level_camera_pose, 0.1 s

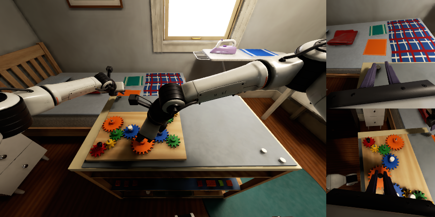R -95 398 253, -45 88 13, 29 0 96, 19. L -297 430 616, -10 72 69, 99 0 15, 33. Base. Camera 489, 0 68 73, 100 0 0
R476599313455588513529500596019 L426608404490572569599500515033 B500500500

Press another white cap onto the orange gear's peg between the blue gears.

R476600313455588514529500596000 L426607404
